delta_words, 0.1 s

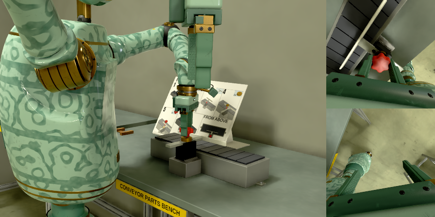R 53 52 568, 0 100 0, 2 0 -100, 110. L 82 296 1223, 1 100 0, -36 0 -93, 40. Base. Camera 442, 0 18 98, 100 -2 0

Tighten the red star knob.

R right 0 L up 1 near 1 ccw 2 open 15 B500500500
